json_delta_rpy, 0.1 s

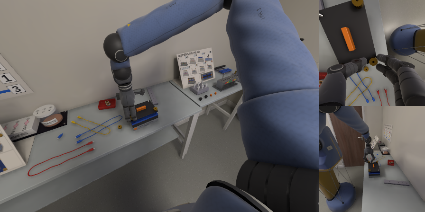R 611 -74 124, 0 0 -100, -98 19 0, 25, tips 0 -25 176, 15 23 178, -15 23 178. Base. Camera 133 -38 593, 69 -29 -66, -39 -92 0

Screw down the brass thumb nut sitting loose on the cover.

{"arm": {"position": {"x": 0.1, "y": 0.6, "z": -0.1}, "rotation": {"roll": 0.0, "pitch": 0.0, "yaw": 10.4}}}
